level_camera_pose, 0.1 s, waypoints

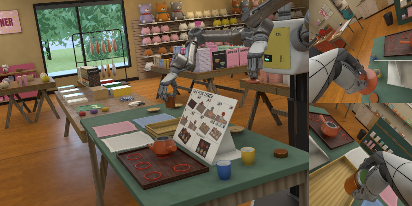R 48 397 1899, -1 100 0, -80 -1 -60, 51, tips 13 16 134, 25 82 135, 7 85 136, -11 78 131. L 412 238 1423, 0 100 -1, 51 1 86, 12, tips 16 -33 134, 26 -61 136, 7 -61 135, -12 -47 60. Base. Camera 593, -2 21 98, 99 11 0
R512599725499600500420499440051t500500500i500500500m500500500r500500500 L603560606500600499551501586012t500500500i500500500m500500500r500500500 B500500500

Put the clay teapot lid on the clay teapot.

R512599725500600500420500440035t498521496i499488498m500492499 L603560605500600499550501587000t501485495i498506498m500505498r500501500 B522500500
